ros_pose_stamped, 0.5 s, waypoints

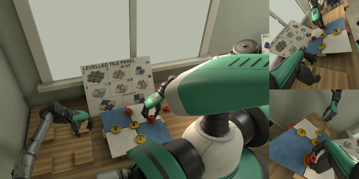R 414 -87 85, 0 1 -100, 27 96 1, 23, tips 14 26 124, 24 62 125, 6 65 125, -10 43 57, -22 41 52. L 475 251 129, 1 0 -100, -36 93 0, 42, tips 15 -18 125, 23 -75 126, 7 -75 125, -10 -40 66, -21 -40 59. Base. Camera -136 375 798, 67 -44 -60, -55 -84 0
right_pose: {position: {x: 0.4140, y: -0.0873, z: 0.0854}, orientation: {x: -0.135, y: -0.991, z: -0.007, w: 0.001}}
right_gripper: {position: 0.0231}
right_thumb: {thumb_x: 0.0140, thumb_y: 0.0255, thumb_z: 0.1243}
right_index: {index_x: 0.0241, index_y: 0.0625, index_z: 0.1253}
right_middle: {middle_x: 0.0060, middle_y: 0.0648, middle_z: 0.1247}
right_ring: {ring_x: -0.0099, ring_y: 0.0429, ring_z: 0.0565}
right_little: {little_x: -0.0220, little_y: 0.0414, little_z: 0.0516}
left_pose: {position: {x: 0.4750, y: 0.2506, z: 0.1286}, orientation: {x: -0.181, y: 0.984, z: 0.001, w: 0.005}}
left_gripper: {position: 0.0423}
left_thumb: {thumb_x: 0.0152, thumb_y: -0.0180, thumb_z: 0.1247}
left_index: {index_x: 0.0235, index_y: -0.0752, index_z: 0.1257}
left_middle: {middle_x: 0.0066, middle_y: -0.0753, middle_z: 0.1253}
left_ring: {ring_x: -0.0102, ring_y: -0.0400, ring_z: 0.0657}
left_little: {little_x: -0.0212, little_y: -0.0395, little_z: 0.0591}
base: {forward: 0.0000, left: 0.0000, turn_left: 0.000}

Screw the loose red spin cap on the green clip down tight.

right_pose: {position: {x: 0.4145, y: -0.0876, z: 0.0855}, orientation: {x: -0.135, y: -0.991, z: -0.006, w: -0.001}}
right_gripper: {position: 0.0080}
right_thumb: {thumb_x: 0.0160, thumb_y: 0.0413, thumb_z: 0.1202}
right_index: {index_x: 0.0221, index_y: 0.0525, index_z: 0.1223}
right_middle: {middle_x: 0.0060, middle_y: 0.0559, middle_z: 0.1227}
right_ring: {ring_x: -0.0099, ring_y: 0.0427, ring_z: 0.0569}
right_little: {little_x: -0.0220, little_y: 0.0424, little_z: 0.0505}
left_pose: {position: {x: 0.4757, y: 0.2502, z: 0.1296}, orientation: {x: -0.181, y: 0.984, z: 0.002, w: 0.005}}
left_gripper: {position: 0.0422}
left_thumb: {thumb_x: 0.0156, thumb_y: -0.0181, thumb_z: 0.1247}
left_index: {index_x: 0.0234, index_y: -0.0752, index_z: 0.1257}
left_middle: {middle_x: 0.0061, middle_y: -0.0756, middle_z: 0.1251}
left_ring: {ring_x: -0.0102, ring_y: -0.0399, ring_z: 0.0656}
left_little: {little_x: -0.0216, little_y: -0.0397, little_z: 0.0583}
